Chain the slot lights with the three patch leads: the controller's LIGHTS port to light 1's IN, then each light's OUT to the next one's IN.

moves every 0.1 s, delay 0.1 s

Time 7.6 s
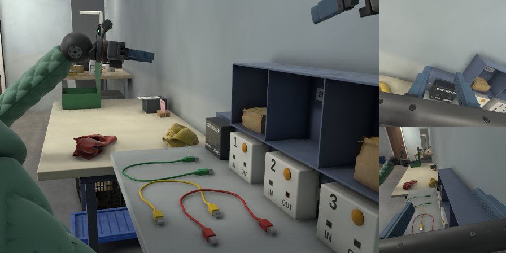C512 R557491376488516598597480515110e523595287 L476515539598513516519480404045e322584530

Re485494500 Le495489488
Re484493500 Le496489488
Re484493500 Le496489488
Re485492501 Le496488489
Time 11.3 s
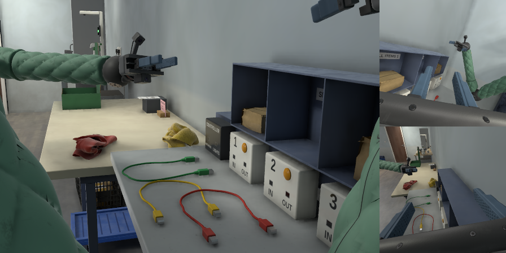C512 R557491376488516598597480515110e502585286 L491516482568485428426487434039e332516557

L504533487512503521500e521487510
L504534492513500522500e520486510
L503534495513499522500e520489509
L503533498513497521500e521493507
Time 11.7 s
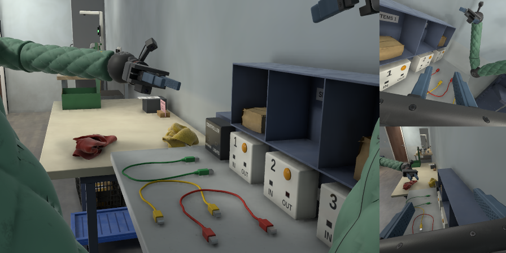C512 R557491376488516598597480516110e502585286 L492530477564517425428476434039e339509561

L503532503513493521500e520492507
L503531507513489521500e520494506
L503530508513488521500
L503530512513486521500
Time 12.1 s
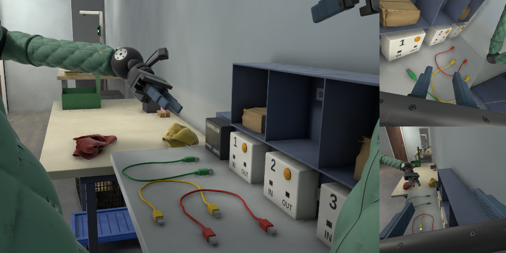C512 R557491376488516598597480516110e502585286 L494544479560549436443469424039e346504563

L503528517514481519500e522513501
L502526521515478518500e523521498
L501524525516474518500
L500521531518467517500
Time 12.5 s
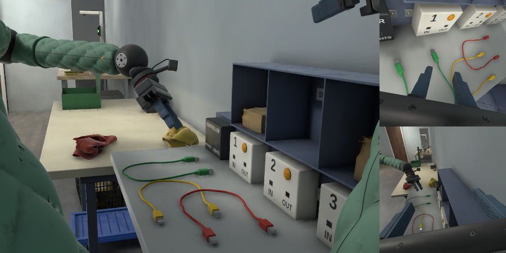C512 R557491376488516598597480515110e502585286 L495557485555575463473474407039e354508564

L499517532518465513500
L499509527515469508500
L498503518510478505500
L498500508505489502500
